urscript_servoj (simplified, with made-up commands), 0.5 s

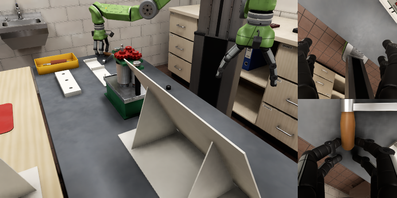R joints 64 -3 40 56 143 113 55, 267 -583 866, 0 0 -100, 92 40 0, 21, tips 18 -17 147, 18 20 147, -18 18 147, -18 -19 146. L joints 20 -20 81 55 113 156 -159, 455 336 1060, 0 0 -100, 32 -95 0, 126, tips 18 74 147, 18 -74 147, -18 -74 147, -18 74 147. Torso joints 833. Base. Camera 1094 508 1345, -65 -56 -52, -65 76 -1
right: servoj([1.1221, -0.0558, 0.7025, 0.9715, 2.4932, 1.9766, 0.9629])
right: rq_move(212)
right: set_thumb([0.018, -0.017, 0.147])
right: set_index([0.018, 0.020, 0.147])
right: set_middle([-0.018, 0.018, 0.147])
right: set_ring([-0.018, -0.019, 0.146])
left: servoj([0.3559, -0.3420, 1.4081, 0.9542, 1.9726, 2.7231, -2.7713])
left: rq_move(0)
left: set_thumb([0.018, 0.074, 0.147])
left: set_index([0.018, -0.074, 0.147])
left: set_middle([-0.018, -0.074, 0.147])
left: set_ring([-0.018, 0.074, 0.147])
set_torso([0.833])
set_base([0.000, 0.000, 0.0000])

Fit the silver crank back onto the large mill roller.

right: rq_move(210)
right: set_index([0.018, 0.022, 0.147])
right: set_middle([-0.018, 0.008, 0.147])
right: set_ring([-0.018, -0.012, 0.146])
